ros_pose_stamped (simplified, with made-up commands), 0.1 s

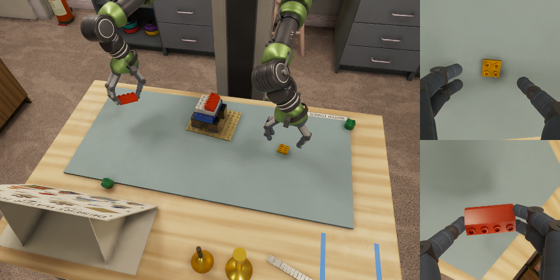R 441 -292 113, 38 -5 -92, 73 -60 33, 57, tips 0 -37 145, 12 37 146, -12 37 147. L 477 237 65, 0 -1 -100, 23 97 -1, 73, tips 0 46 145, 12 -44 146, -12 -44 147. Base. Camera 1065 198 816, -57 -20 -80, -24 97 -6
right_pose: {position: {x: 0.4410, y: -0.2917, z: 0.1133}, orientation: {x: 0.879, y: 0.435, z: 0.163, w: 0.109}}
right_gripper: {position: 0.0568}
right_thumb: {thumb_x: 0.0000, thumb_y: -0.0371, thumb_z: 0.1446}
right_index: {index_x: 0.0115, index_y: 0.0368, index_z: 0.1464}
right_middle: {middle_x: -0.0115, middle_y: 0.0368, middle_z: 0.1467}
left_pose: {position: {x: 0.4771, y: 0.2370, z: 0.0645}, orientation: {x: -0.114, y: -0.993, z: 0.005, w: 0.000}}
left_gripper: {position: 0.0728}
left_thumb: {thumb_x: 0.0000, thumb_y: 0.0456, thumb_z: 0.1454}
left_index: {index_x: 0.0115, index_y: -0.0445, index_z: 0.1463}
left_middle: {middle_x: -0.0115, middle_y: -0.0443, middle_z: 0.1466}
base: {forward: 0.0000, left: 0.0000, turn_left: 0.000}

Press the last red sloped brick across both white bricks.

right_pose: {position: {x: 0.4361, y: -0.2673, z: 0.1187}, orientation: {x: 0.787, y: 0.582, z: 0.155, w: 0.131}}
right_gripper: {position: 0.0423}
right_thumb: {thumb_x: 0.0000, thumb_y: -0.0020, thumb_z: 0.1333}
right_index: {index_x: 0.0115, index_y: 0.0061, index_z: 0.1375}
right_middle: {middle_x: -0.0115, middle_y: 0.0060, middle_z: 0.1378}
left_pose: {position: {x: 0.4781, y: 0.2388, z: 0.0637}, orientation: {x: -0.111, y: -0.994, z: 0.004, w: 0.000}}
left_gripper: {position: 0.0725}
left_thumb: {thumb_x: 0.0000, thumb_y: 0.0455, thumb_z: 0.1454}
left_index: {index_x: 0.0115, index_y: -0.0441, index_z: 0.1463}
left_middle: {middle_x: -0.0115, middle_y: -0.0440, middle_z: 0.1465}
